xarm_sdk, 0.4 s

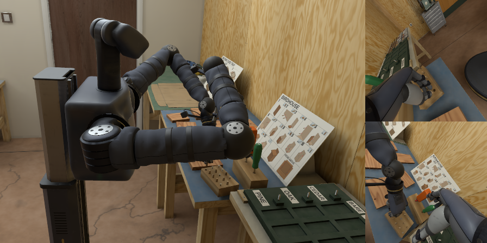R 444 101 303, 0 0 -100, 77 64 0, 96, tips 15 -12 123, 21 106 124, 4 106 125, -13 107 122, -28 104 102. L 408 169 82, 0 0 -100, -20 98 0, 0, tips 15 -40 124, 24 -55 126, 6 -53 126, -10 -41 63, -21 -39 57. Base. Camera 209 -950 723, 7 92 -39, 100 -5 6
right.set_servo_cartesian([444.5, 101.0, 302.9, -179.9, 0.1, 130.1])
right.set_gripper_position(850)
right.move_thumb(15.0, -12.1, 123.1)
right.move_index(21.1, 105.7, 124.2)
right.move_middle(4.0, 106.4, 125.3)
right.move_ring(-12.5, 106.8, 121.6)
right.move_little(-28.2, 104.4, 102.2)
left.set_servo_cartesian([408.2, 169.5, 82.3, 179.9, -0.1, -168.6])
left.set_gripper_position(0)
left.move_thumb(15.3, -40.0, 124.4)
left.move_index(24.3, -54.6, 126.0)
left.move_middle(6.5, -53.4, 125.5)
left.move_ring(-9.7, -41.0, 62.9)
left.move_little(-21.3, -39.2, 56.7)
base.move(0.0, 0.0, 0.0)

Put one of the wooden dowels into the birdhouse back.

right.set_servo_cartesian([444.4, 101.2, 303.1, -179.9, 0.2, 130.1])
right.move_thumb(14.9, -12.0, 123.1)
right.move_index(21.1, 105.6, 124.3)
right.move_middle(3.9, 106.3, 125.3)
right.move_ring(-12.6, 106.7, 121.6)
right.move_little(-28.2, 104.3, 102.2)
left.set_servo_cartesian([420.2, 239.6, 86.1, 180.0, -0.1, -157.1])
left.move_thumb(15.4, -42.5, 123.3)
left.move_index(23.8, -53.3, 125.3)
left.move_middle(6.4, -52.0, 125.0)
left.move_ring(-9.9, -40.5, 63.3)
left.move_little(-21.1, -39.1, 56.5)
